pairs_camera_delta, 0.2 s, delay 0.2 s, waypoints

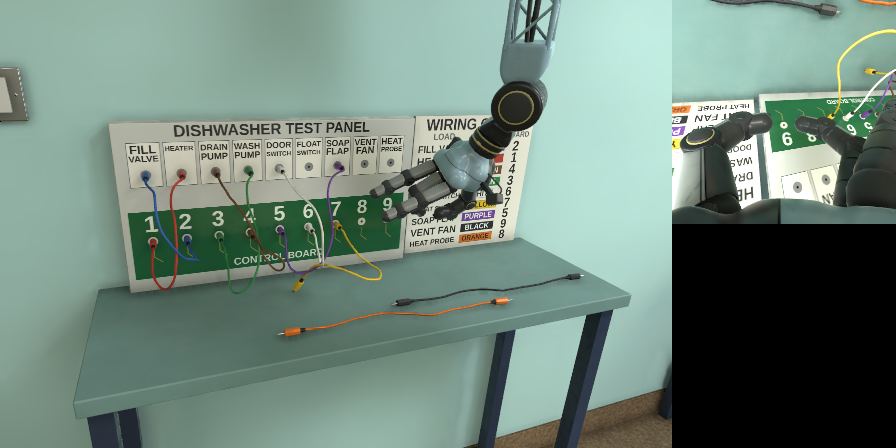R 187 -19 948, -43 66 61, -85 -8 -52, 27, tips 0 -26 158, 30 125 157, 0 24 160, -30 125 157. Camera 450, 3 -94 -34

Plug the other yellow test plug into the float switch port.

position x=-96 y=+6 z=+24 rotation rx=+0.9 ry=+0.6 rz=-1.6 grip=+1 thumb thumb_x=+0 thumb_y=+0 thumb_z=+0 index index_x=+0 index_y=-1 index_z=+0 middle middle_x=+0 middle_y=+0 middle_z=+0 ring ring_x=+0 ring_y=+0 ring_z=+0
